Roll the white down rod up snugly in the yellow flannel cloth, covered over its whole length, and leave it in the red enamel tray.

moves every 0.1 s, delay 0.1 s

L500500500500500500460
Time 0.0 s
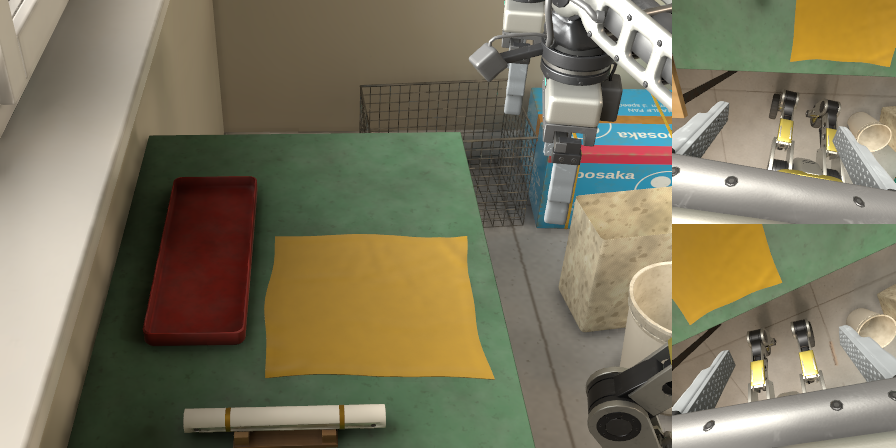C538 R562647510500600500518500598110e600604570 L560635439500600500517500598110e592592375

L494505499500500500460
L485513496500499500464
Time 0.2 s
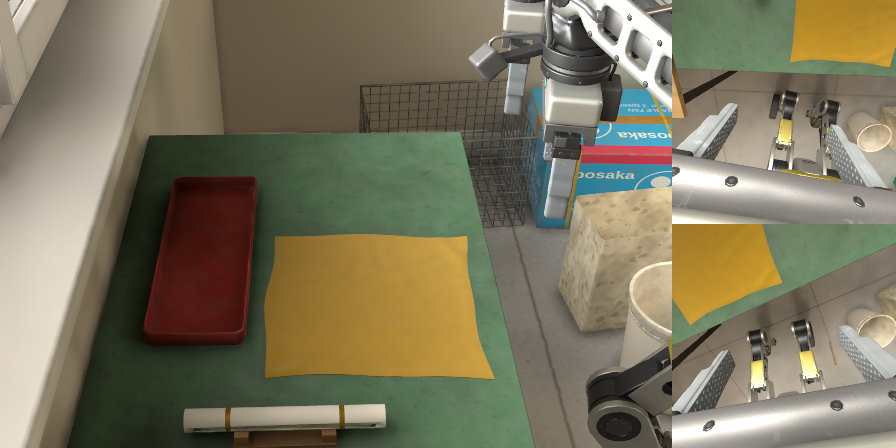C538 R562647510500600500518500598110e600604570 L559636439500600500517500598070e591592375

L474522494500498500500
L465528492500497500500
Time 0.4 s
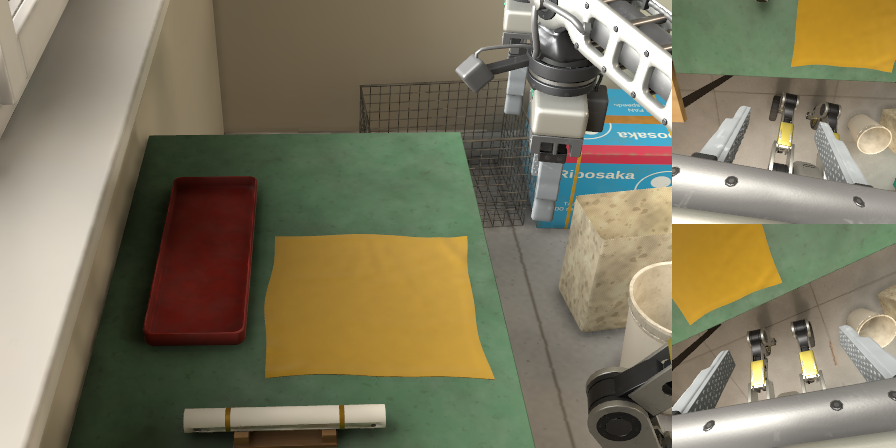C538 R562647510500600500518500598110e600604570 L554640437500600500516500599056e589595375

L461532491500497500500
L459534490500496500500e485512506
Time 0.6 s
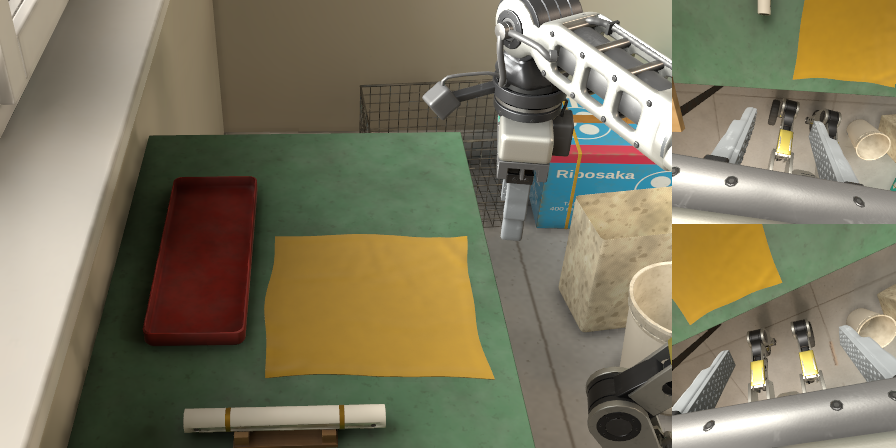C538 R562647510500600500518500598110e600604570 L545647435501600500514500599056e585598376

L459534490500496501500e485512508
L459534491500497501500e483514509
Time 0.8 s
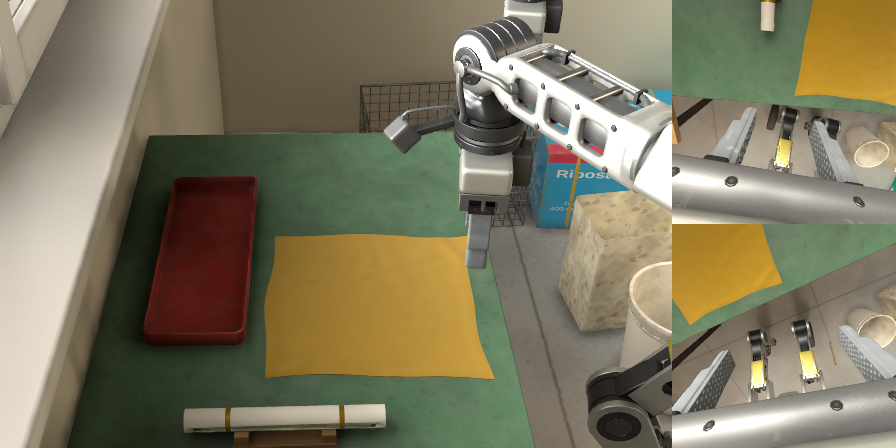C538 R562647510500600500518500598110e600604570 L538653434501600500511500599056e584599377

L459534491500497500500e482515511
L459534491500497500500e482515514
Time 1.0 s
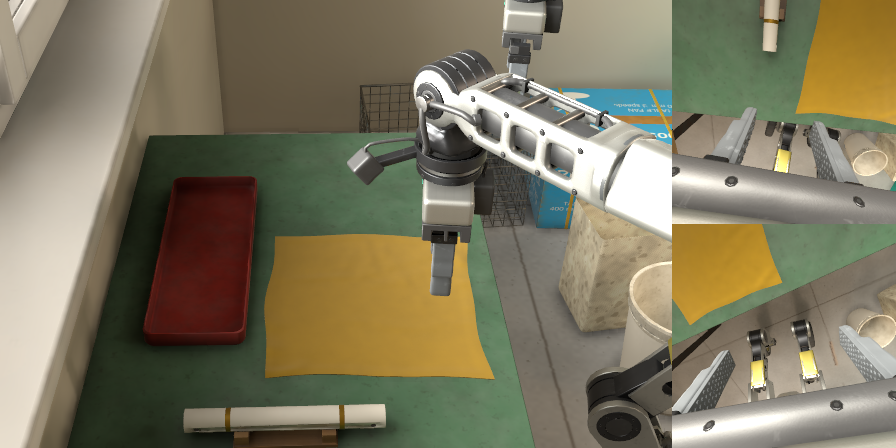C538 R562647510500600500518500598110e600604570 L527662431501600500508500600056e578604380

L459534491500497501500
L459533491500496501500
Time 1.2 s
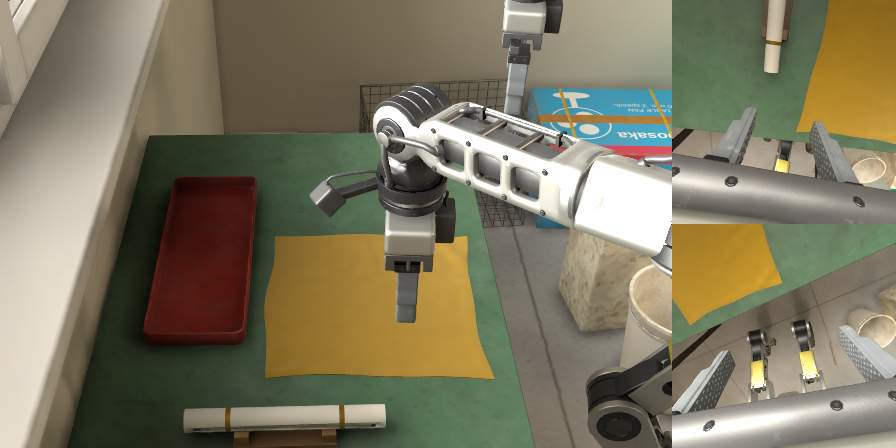C538 R562647510500600500518500598110e600604570 L519670429501600500506500600056e574608384

L459533491500496501500
L459534491500497501500
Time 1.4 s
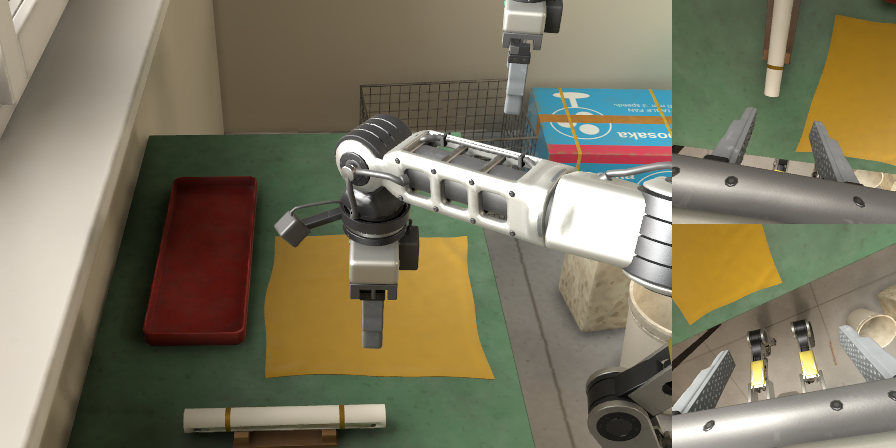C538 R562647510500600500518500598110e600604570 L510677427501600500503500600056e569613388

L460533491500497501500
L460532492500497501500
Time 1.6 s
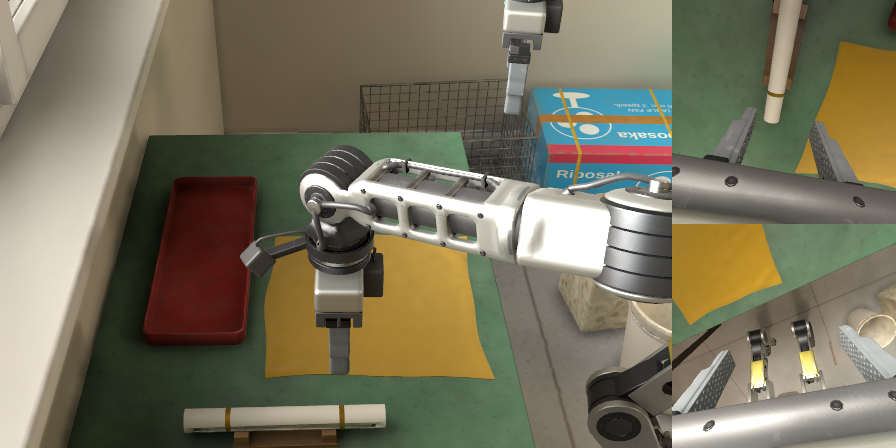C538 R562647510500600500518500598110e600604570 L501684425501600500501500600056e565619394

L466526493500497501500
L475520495
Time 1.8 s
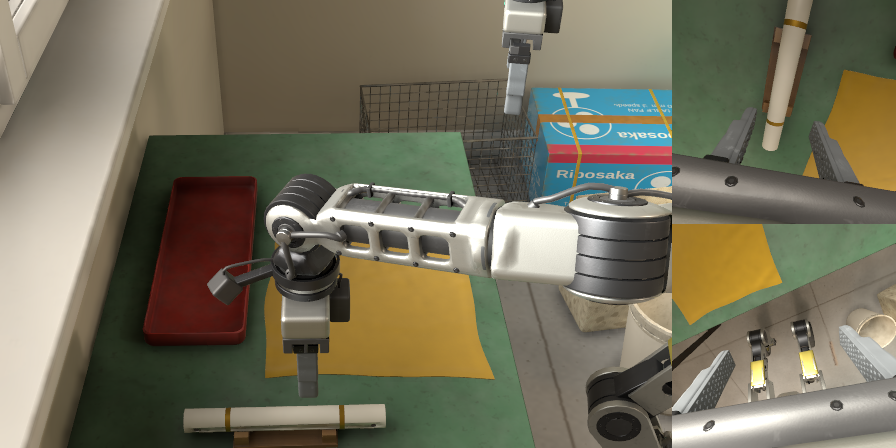C538 R562647510500600500518500598110e600604570 L493691423501600500499501600056e561626402

L485511498
hold
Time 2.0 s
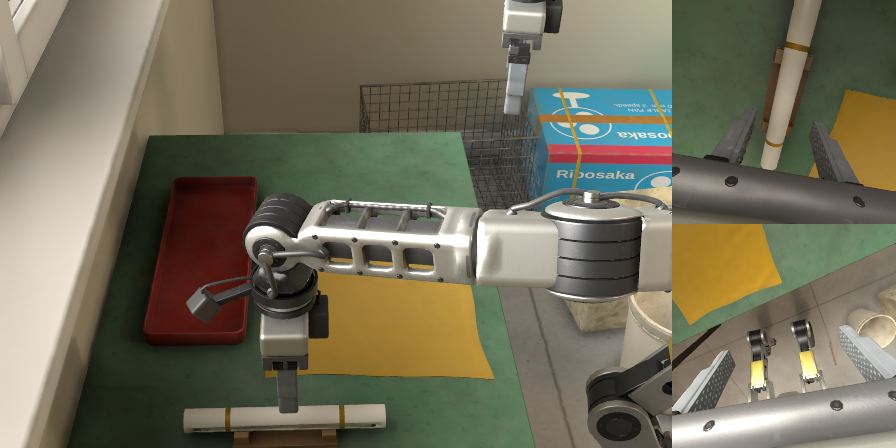C538 R562647510500600500518500598110e600604570 L490694423500600500498500600056e560630407

hold
hold
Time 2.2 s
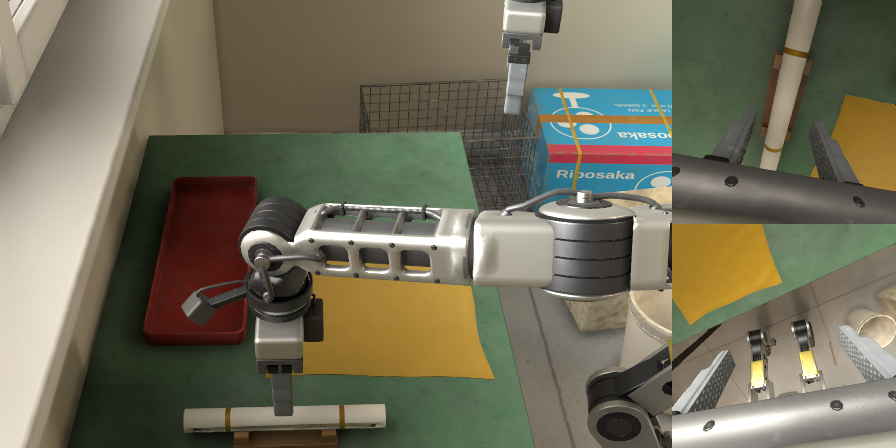C538 R562647510500600500518500598110e600604570 L490694423500600500498500600056e560630408

hold
L500510500501499500500
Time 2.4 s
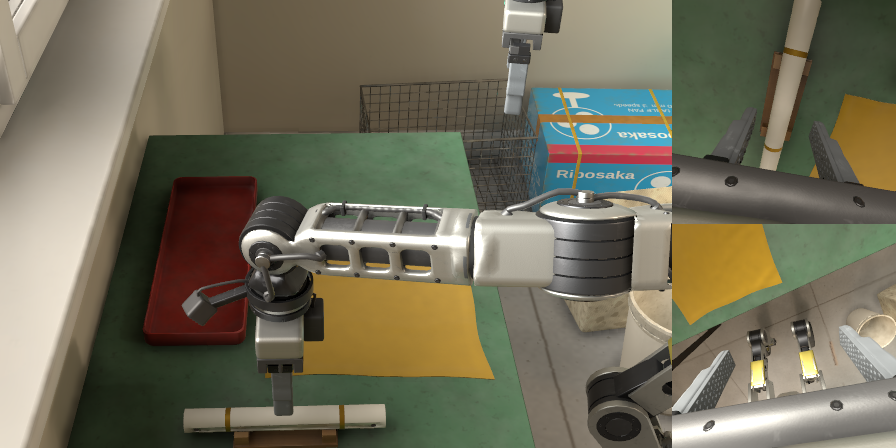C538 R562647510500600500518500598110e600604570 L490694423500600500498500600056e560630408

L500520499
L500526499500499500500
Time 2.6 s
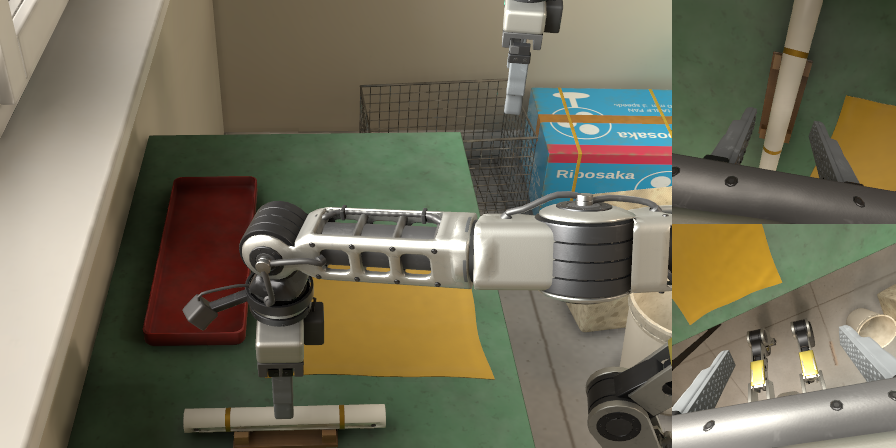C538 R562647510500600500518500598110e600604570 L490698423500600500497500600056e560633408

L500525501
L500522501
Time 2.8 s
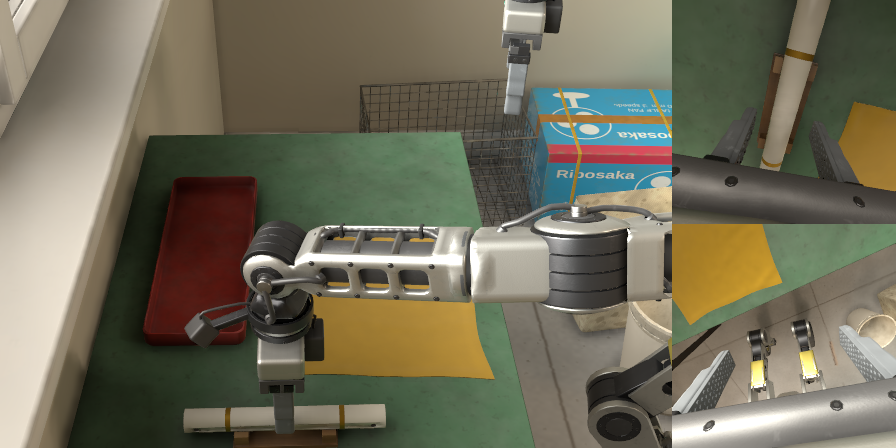C538 R562647510500600500518500598110e600604570 L490703423500600500497500600056e560636408

L500518500
L500510500
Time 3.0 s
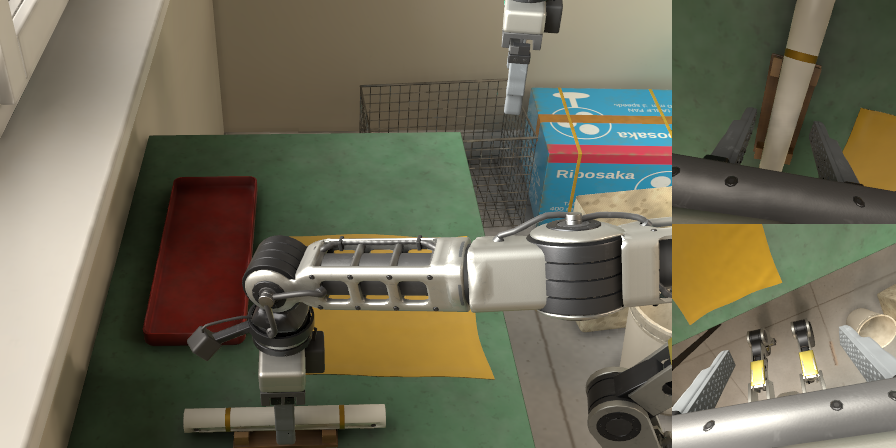C538 R562647510500600500518500598110e600604570 L490707423500600500497500600056e559639409

L500503500
hold
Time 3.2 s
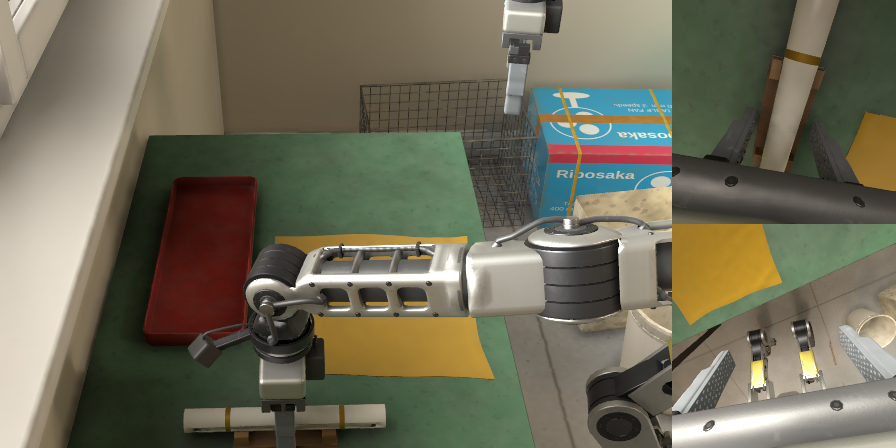C538 R562647510500600500518500598110e600604570 L490708423500600500497500600056e560639410

hold
L500500500500500500460
L500500500500500500460
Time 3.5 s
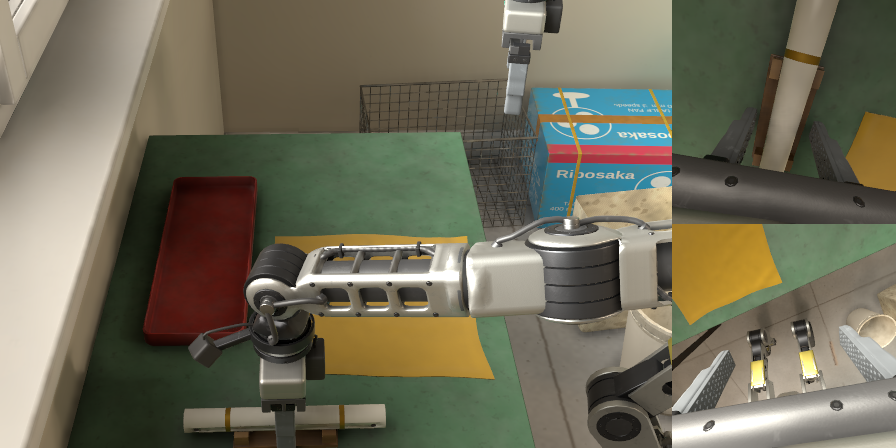C538 R562647510500600500518500598110e600604570 L490708423500600500497500600048e560639409

L500500500500500500460
L500500500500500500490
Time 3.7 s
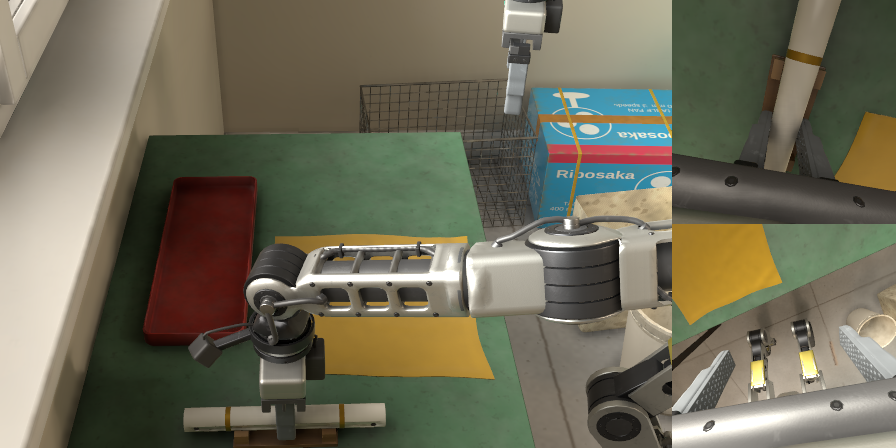C538 R562647510500600500518500598110e600604570 L490708423500600500497500600026e560639409

L500500500500500500490
L500500500500500500490
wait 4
R498505503500504500460 L500488500e499489499
R496510506500509500460 L501476501500501500500
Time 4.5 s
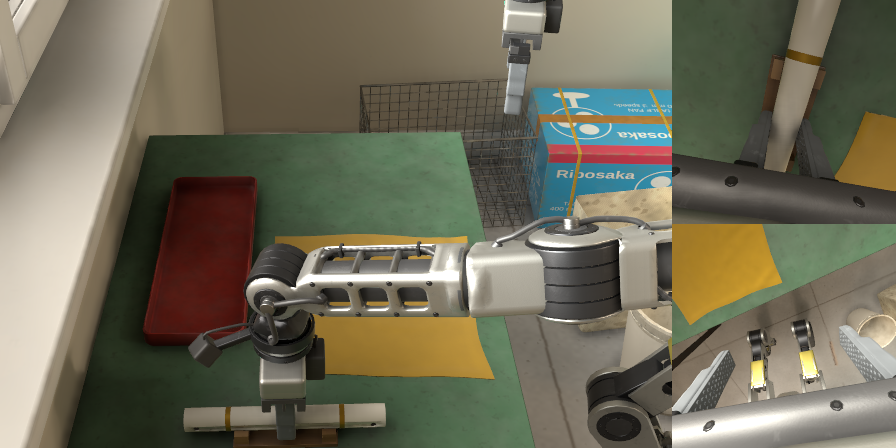C538 R562647510500600500518500598110e600604571 L490708423500600500497500600026e560637409

R495515510500514500460 L506470509500508500500
R493519512500517500460 L514474520500516500500
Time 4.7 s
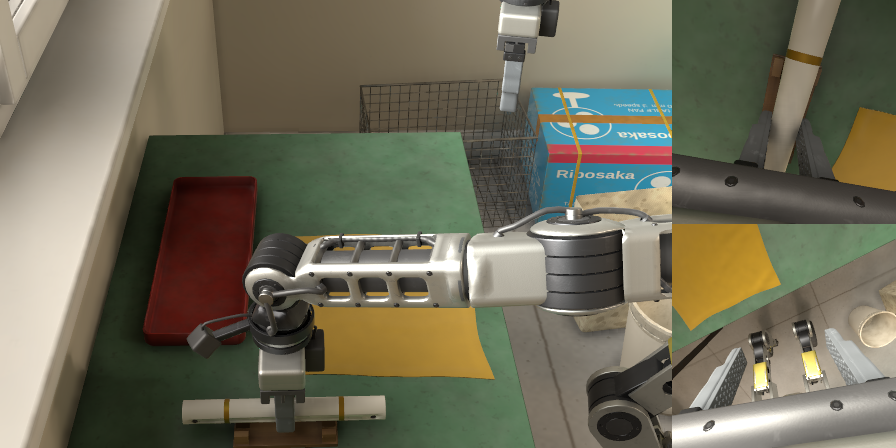C538 R561650512500600500526500596059e600605572 L490702423500600500499500600026e560632407

R491522514500520500470 L522483531500525500500
R491524515500522500500 L527494538500531500500e504483491
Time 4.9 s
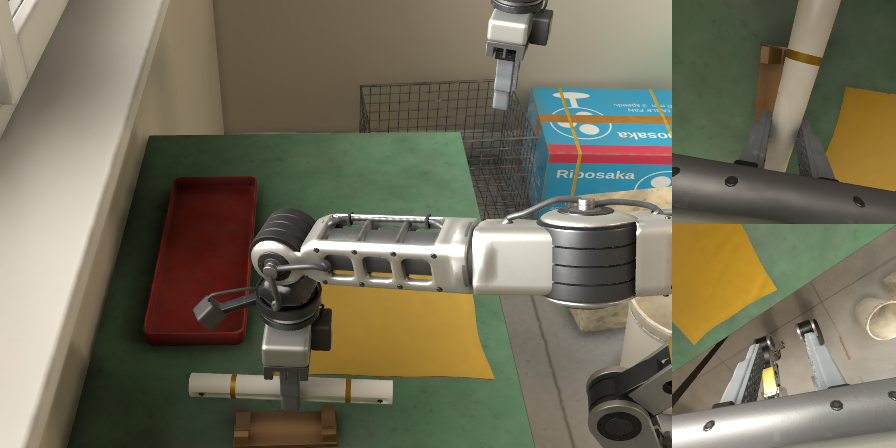C538 R559655515500600500539500592028e601607574 L494697429499600500514500599026e561627403

R491525515500522500500 L529500541500533499500e503488498
R490524515500522500500 L530501541500533499500e501491502
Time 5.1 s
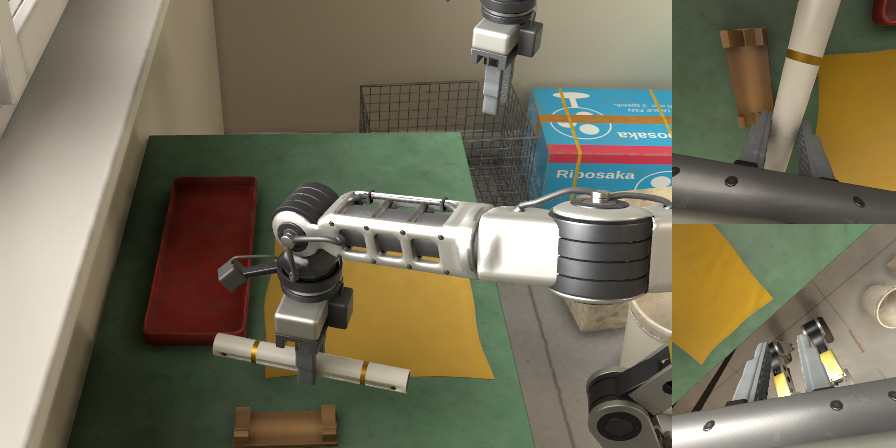C538 R557660518500600500555500584028e601610575 L500696437499600500538500593026e562625402

R490524515500522500500 L530500541501533500500e500492504
R490525515500522500500 L529500541501534500500e499494508
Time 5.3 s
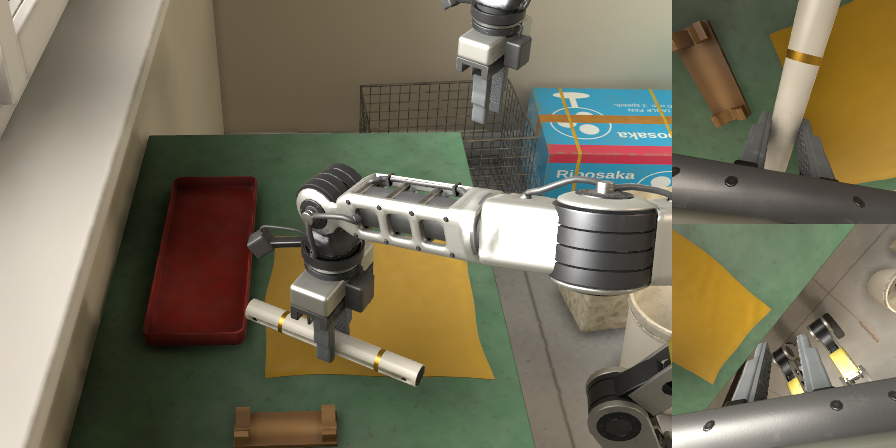C538 R555665521500600500568500574028e601612577 L507697446500600500560500580026e562623403

R490524516500522501500 L529501541500534500500e498496512
R491524516500523501500 L529501541500533500500e498497514
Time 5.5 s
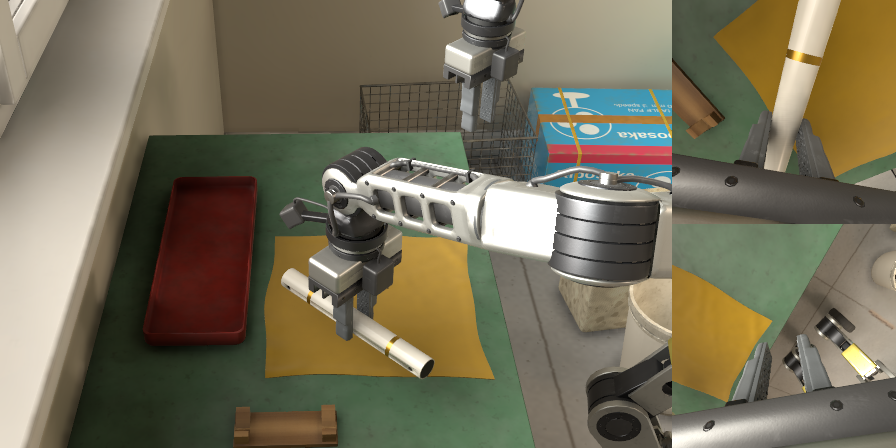C538 R553671525500600500579500561028e602614578 L513697455500600500578500562026e561622406

R491525515500523500500 L529501541500533500500e497499518
R490525515500522500500 L528502540500533500500e497501520
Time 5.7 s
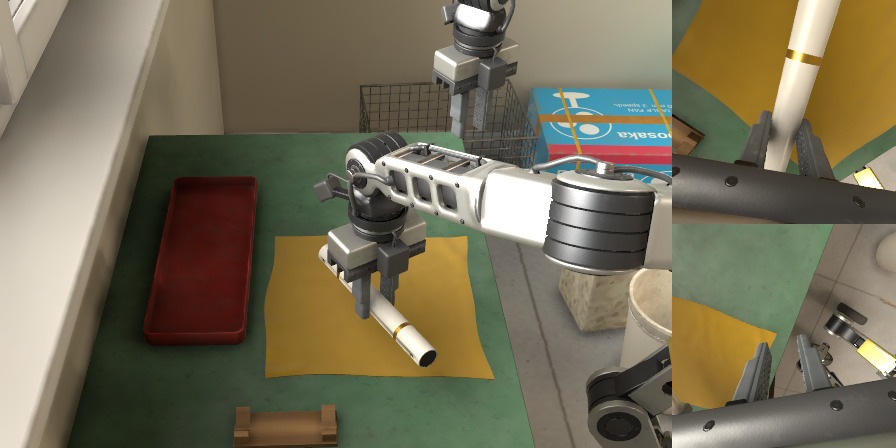C538 R551676528500600500589500546028e602616579 L520697464500600500591500541026e561621409

R490524515500522500500 L526508536500529499500e497504521
R491523515500521500500 L521513529501523499500e497508518
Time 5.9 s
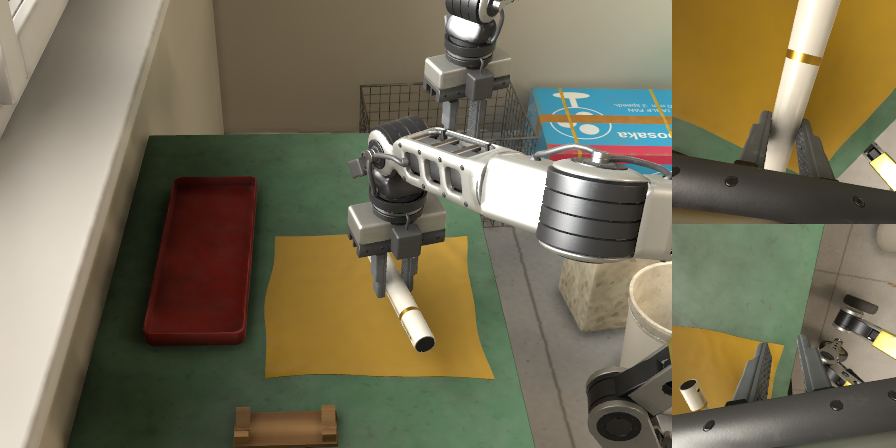C538 R549682531500600500595500531028e602618580 L526698472500600500599500517026e560622414

R492520513501519500500 L513519518501514500500e497510514
R494517511501516500500 L505522507500506500500
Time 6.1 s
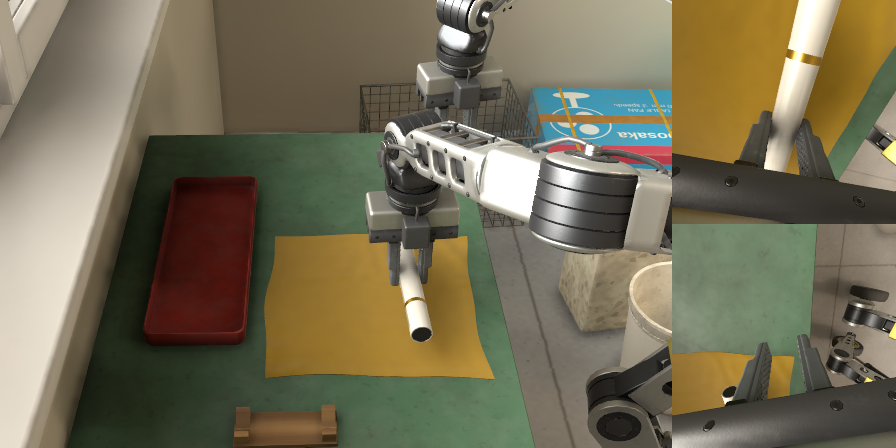C538 R547686535500600500599500515028e601620580 L530701478500600500600500502026e560624417

R495513508500512501500 L501521501
R496510506500508501500 L500518500
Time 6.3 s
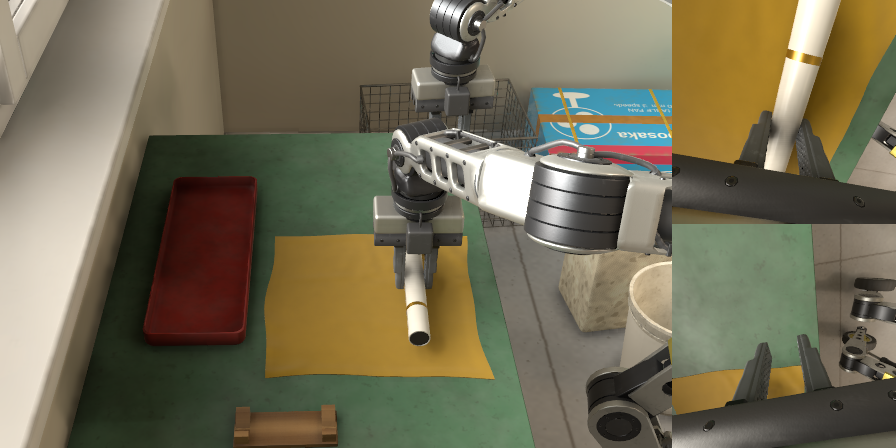C538 R546690537500600500600500504028e601622580 L530707479501600500600499499026e559627418

R498505503500504500500 L500510500
L500503500
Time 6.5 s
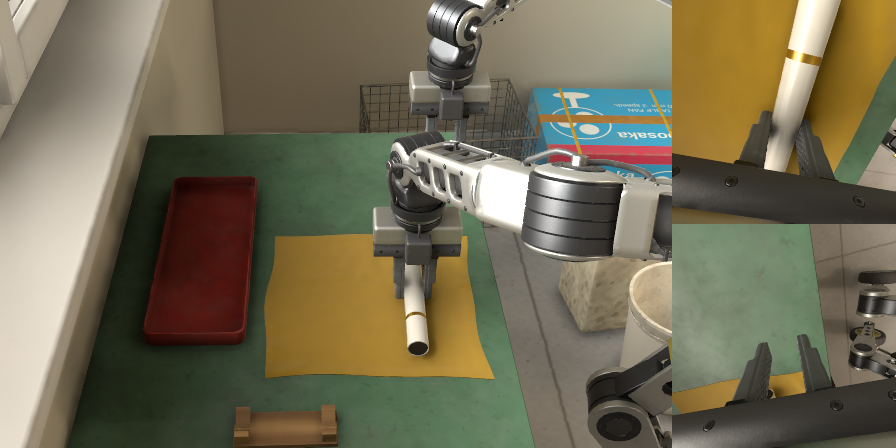C538 R545692538500600500600500499028e601622581 L531710479501600500600499499026e559629418

hold
hold
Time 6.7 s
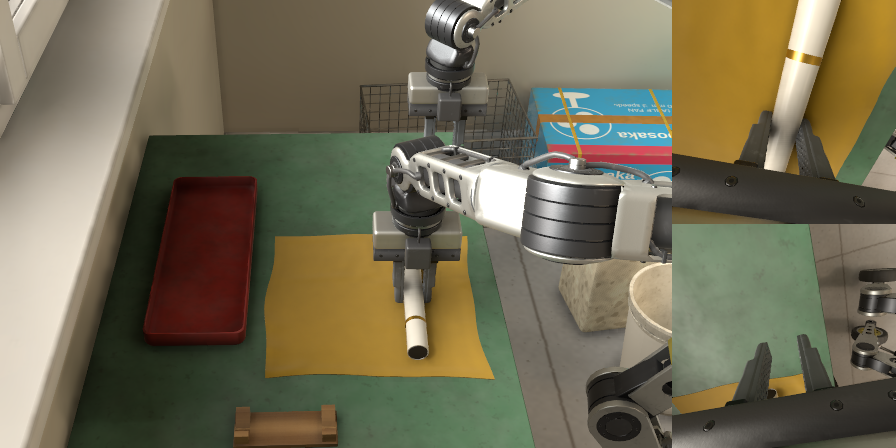C538 R545692538500600500600500499028e601622580 L531711479501600500600499499026e559629418

hold
L500500500500500500514
hold
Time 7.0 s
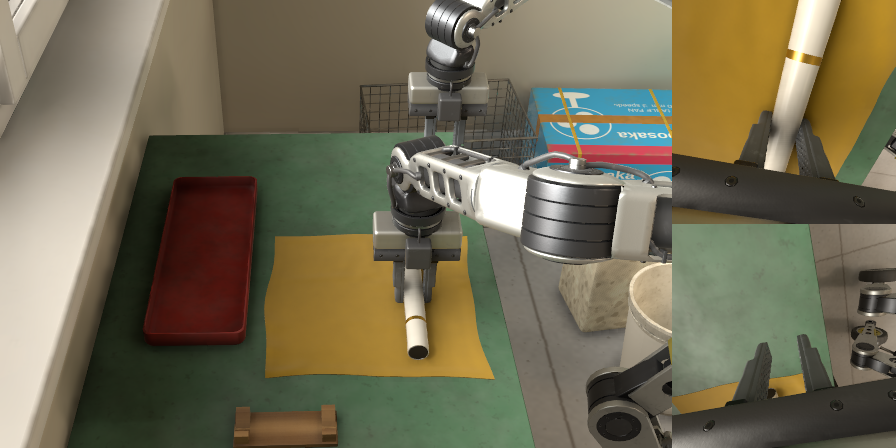C538 R545692538500600500600500499028e601622580 L531711479501600500600499499028e559629419

hold
hold
